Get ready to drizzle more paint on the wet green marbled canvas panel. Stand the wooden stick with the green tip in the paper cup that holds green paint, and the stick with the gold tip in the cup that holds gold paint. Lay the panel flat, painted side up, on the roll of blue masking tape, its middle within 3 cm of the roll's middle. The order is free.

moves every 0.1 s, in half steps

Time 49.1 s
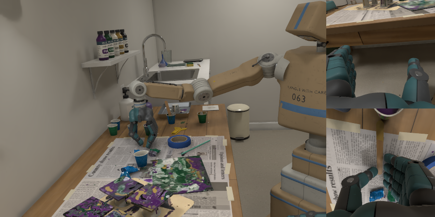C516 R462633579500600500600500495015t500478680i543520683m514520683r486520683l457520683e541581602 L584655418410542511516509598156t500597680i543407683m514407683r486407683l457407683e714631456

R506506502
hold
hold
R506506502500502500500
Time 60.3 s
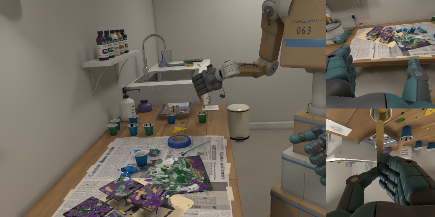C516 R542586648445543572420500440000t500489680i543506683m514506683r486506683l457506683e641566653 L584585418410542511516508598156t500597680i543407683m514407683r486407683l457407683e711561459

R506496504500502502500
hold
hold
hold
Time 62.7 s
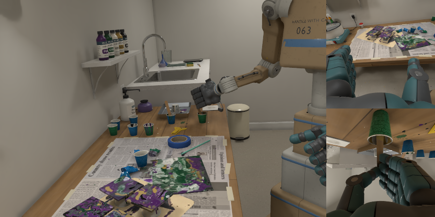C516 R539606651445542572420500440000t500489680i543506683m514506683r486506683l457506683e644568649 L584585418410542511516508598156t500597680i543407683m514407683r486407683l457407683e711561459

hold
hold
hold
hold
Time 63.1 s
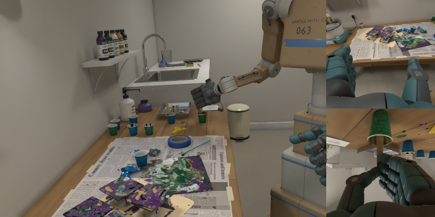C516 R539606651445542572420500440000t500489680i543506683m514506683r486506683l457506683e644568649 L584585418410542511516508598156t500597680i543407683m514407683r486407683l457407683e711561459

R502500502
R502502502
R502504500
R502506500
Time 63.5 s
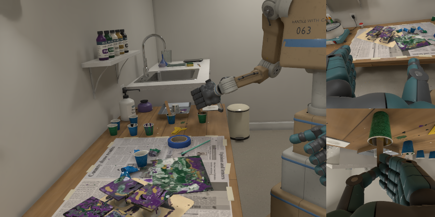C516 R539607651445542572420500439000t500489680i543506683m514506683r486506683l457506683e644568648 L584585418410542511516508598156t500597680i543407683m514407683r486407683l457407683e711561459

R502508500
R502508502
R502496502
hold
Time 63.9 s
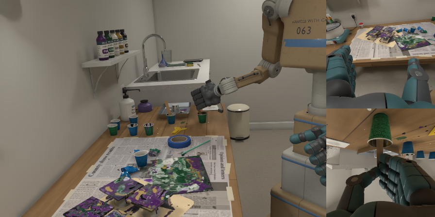C516 R539607651445542572420500439000t500489680i543506683m514506683r486506683l457506683e644568648 L584585418410542511516508598156t500597680i543407683m514407683r486407683l457407683e711561459

R502496502
hold
hold
hold
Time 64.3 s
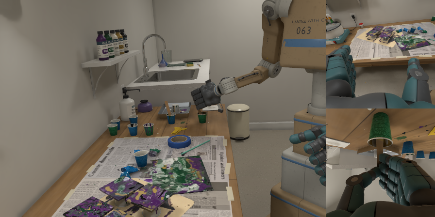C516 R539607651445542572420500439000t500489680i543506683m514506683r486506683l457506683e644568648 L584585418410542511516508598156t500597680i543407683m514407683r486407683l457407683e711561459

Rt500516492i500494497m500494497r500494497l500494497
Rt500505496i500502499m500502499r500502499l500502499
Rt500490500i500509500m500509500r500509500l500512500
Rt500486501i500516501m500516501r500516501l500520501
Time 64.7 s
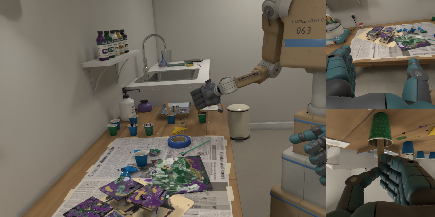C516 R539607651445542572420500439000t500487679i543512683m514512683r486512683l457512683e644568648 L584585418410542511516508598156t500597680i543407683m514407683r486407683l457407683e711561459

Rt500480502i500513500m500513500r500513500l500518501
Ri500513500m500513500r500513500l500513500
hold
hold
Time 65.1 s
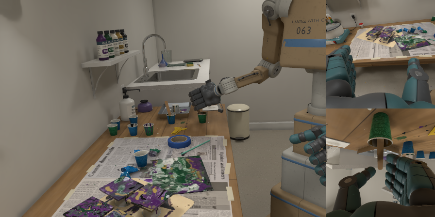C516 R539607651445542572420500439030t500471680i543527683m514527683r486527683l457527683e644568648 L584585418410542511516508598156t500597680i543407683m514407683r486407683l457407683e711561459

hold
hold
hold
hold
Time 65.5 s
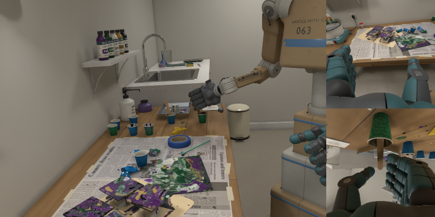C516 R539607651445542572420500439033t500469680i543528683m514528683r486528683l457528683e644568648 L584585418410542511516508598156t500597680i543407683m514407683r486407683l457407683e711561459

hold
hold
R504494498
R511486488
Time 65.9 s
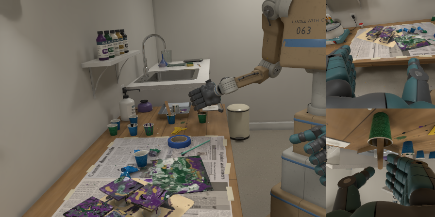C516 R539606651445542572420500439033t500469680i543528683m514528683r486528683l457528683e644568648 L584585418410542511516509598156t500597680i543407683m514407683r486407683l457407683e711561459

R517476479
R523462471
R525448469
R523440471
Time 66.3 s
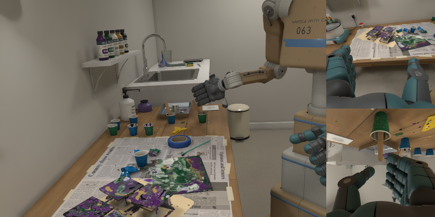C516 R544597644445542572421500439033t500469680i543528683m514528683r486528683l457528683e649570643 L584585418410542511516508598156t500597680i543407683m514407683r486407683l457407683e711561459

R519444477
R513460487
R506476494
hold
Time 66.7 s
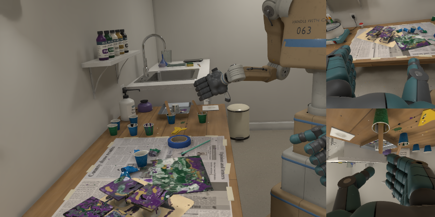C516 R546590641445542572420500439033t500469680i543528683m514528683r486528683l457528683e651571639 L584585418410542511516508598156t500597680i543407683m514407683r486407683l457407683e711561459

R500496500
hold
hold
Rt500509501i500508500m500508500r500508500l500508500
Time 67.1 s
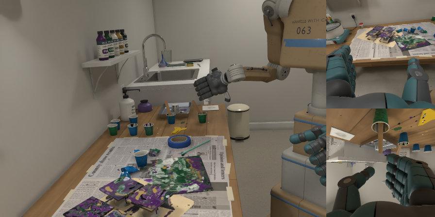C516 R546590641445542572420500440033t500469680i543528683m514528683r486528683l457528683e651571639 L584585418410542511516508598156t500597680i543407683m514407683r486407683l457407683e711561459

Rt500518495i500512502m500512502r500512502l500512502
Rt500520493i500513502m500513502r500513502l500513502
Rt500519492i500513501m500513501r500513501l500513501
Rt500518491i500513501m500513501r500513501l500513501
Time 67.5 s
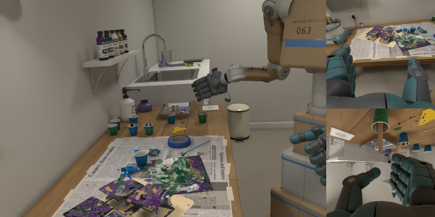C516 R546590641445542572420500440029t500486676i543542685m514542685r486542685l457542685e651571639 L584585418410542511516508598156t500597680i543407683m514407683r486407683l457407683e711561459

Rt500518491i500513501m500513501r500513501l500513501
Rt500516491i500513500m500513500r500513500l500513500
Rt500514492i500512499m500512499r500512499l500512499
Rt500513493i500510499m500510499r500510499l500510499
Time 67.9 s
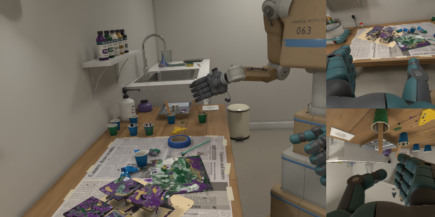C516 R546590641445542572420500440027t500505666i543559685m514559685r486559685l457559685e651571639 L584585418410542511516508598156t500597680i543407683m514407683r486407683l457407683e711561459

Rt500512493i500510498m500510498r500510498l500510498
Rt500511494i500509498m500509498r500509498l500509498
Ri500506499m500506499r500506499l500506499
R500500500
